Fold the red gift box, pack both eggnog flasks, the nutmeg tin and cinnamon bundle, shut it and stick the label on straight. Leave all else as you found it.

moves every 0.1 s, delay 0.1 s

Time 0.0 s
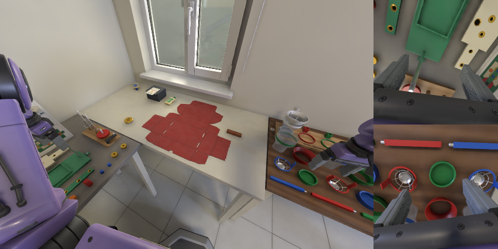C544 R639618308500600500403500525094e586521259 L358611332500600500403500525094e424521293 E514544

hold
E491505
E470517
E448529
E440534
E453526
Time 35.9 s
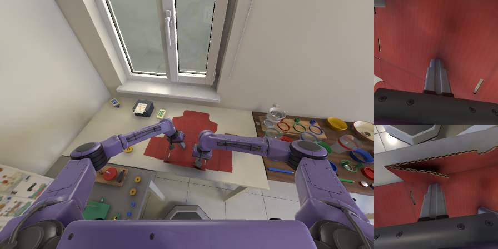C552 R516675322483598495403484518000e600599294 L496680347541591493411541517000e414606297 E500552

R534493558505501499540e504493500 L490493508500500506500
R540495554502500497528e502492502 L479480517501500510540
R547500547500500496500e504495499 L464477528502500513540
R552506538500500496500e506497497 L456481535503500514540
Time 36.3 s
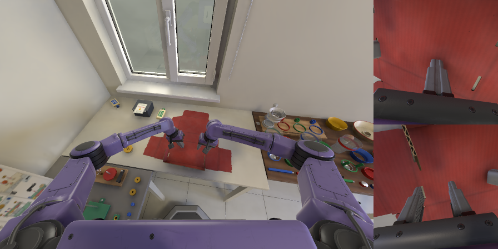C552 R526673341483598503403482518046e602597292 L493679348536593493409537517002e414604297 E500552

R556511530500500496500e508500494 L450494538503500514513
R555514525500500497500e509500493 L448503539503500513500
R541512517e506502495 L447509540502500512500
R523507510 L450510538502500511500
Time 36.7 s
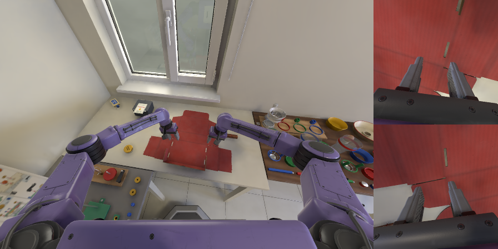C552 R544676352487599502403486518046e604596291 L478675360522597496404522518046e415599300 E500552

L464507527
L480504514501500505500
hold
hold
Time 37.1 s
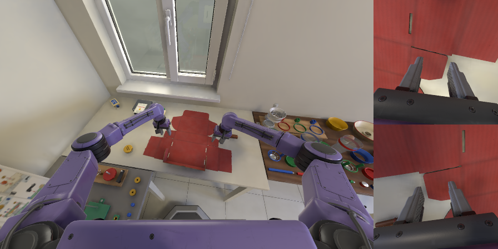C552 R549677354487599502402487518046e605596290 L465677369513599497403513519046e419598301 E500552

hold
hold
hold
hold
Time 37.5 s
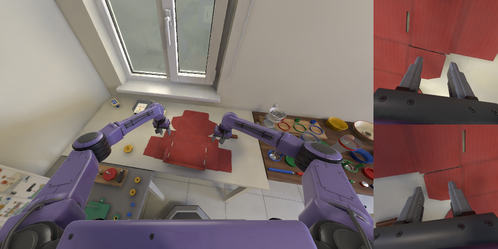C552 R549677355487599502402487518046e605596290 L465677370511599497402512519046e419598301 E500552

R499499499
hold
hold
R500500499
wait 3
R501506499500501499500 L501506503500501501500
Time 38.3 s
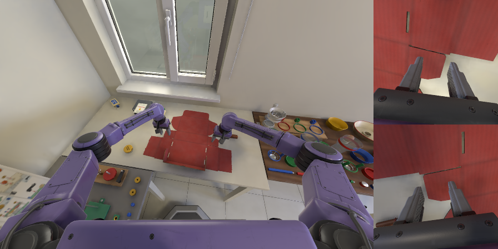C552 R549677354487599502402487518046e605596290 L465677370512599497402512519046e419598301 E500552

R501511499500502498500 L502511505500502501500
R501514499500503498500 L502514505
R500511500 L501511504501501501500
R499507500 L501507501
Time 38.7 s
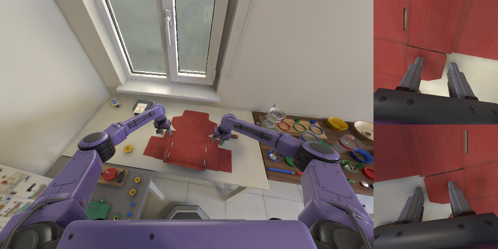C552 R549680354489599502403489520046e604597290 L465680371511599497403511520046e423599302 E500552

R497503500 L502504500
R494503501 L506504499
R490503501 L509504499
R489502502 L511503498
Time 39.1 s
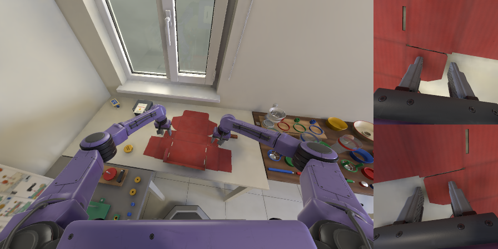C552 R549681355490600503403490521047e603597292 L466681372509600498402509520047e424599303 E500552

R490501502 L511502498
R493497502500500502500 L508498499499501497500
R495492502500500503500 L506493499499501496500
R495486502501500505500e506499496 L507487499499501494500e492499498
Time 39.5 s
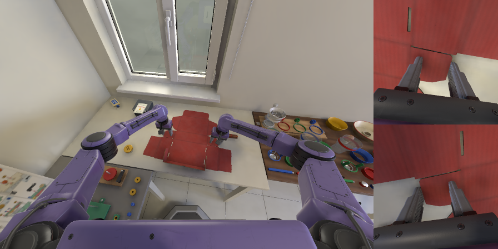C552 R547680355491600502403490521048e602597292 L467680371509600498403509521048e425599303 E500552

R494482501501500507500 L507482498499500493500e489498498
R492480500502500508500 L508480497498500492500e490498498
R490479500502500510500 L510480497498500490500
R489480501502500510500 L511481498498500490500
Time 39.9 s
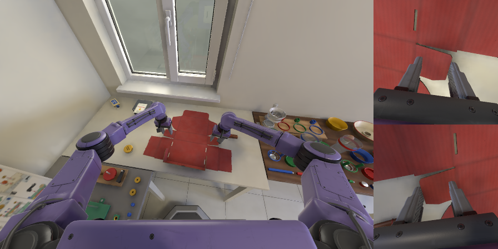C552 R547675355485599503403485521048e605597291 L468675371514599497403515520048e422598302 E500552

R492483501502500511500 L508483499498500489500
R508493498502499511500 L493493502498500489500
R523505495502500511500 L477505505497501489500
R528519495502500511500 L472519506497500489500
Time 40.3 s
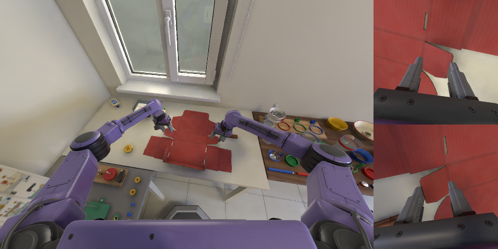C552 R546671355474597505406474520046e608595288 L469671371525597495405526520046e419597302 E500552

R520526496503500512500 L480526504497500488500
R505521499503500511500e505515487 L496522500498500489500
R493512502503500510500 L507512498498500490500
R483503503502500510500 L517503496499500491500
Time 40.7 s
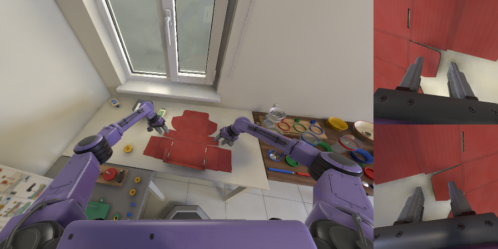C552 R552677354463592508410462519046e613598282 L463678372537592491410538519046e419601300 E500552

R478497504502500510500 L521497495498500490500e504508497
R478487504502500510500 L523488495498500489500e499506497
R479478506502500510500 L522479496498500489500e494502497
R475471506502500508500 L526471495e491497499
